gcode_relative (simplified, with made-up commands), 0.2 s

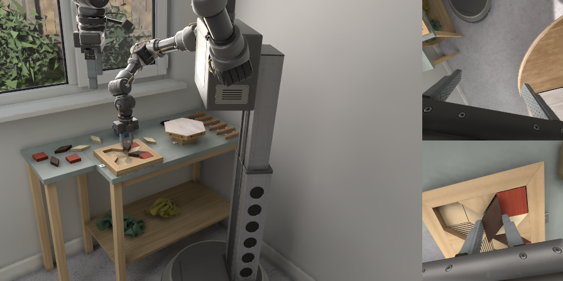R 437 -300 61, 0 -1 -100, -86 -51 0, 36. L 466 404 603, 0 0 -100, 0 100 0, 110. Base. Camera 336 1384 892, -17 -89 -43, -99 16 6

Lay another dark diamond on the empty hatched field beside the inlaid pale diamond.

T1 G91 G1 X0.0 Y0.3 Z-0.9 A0.0 B0.0 C0.3 S0.4
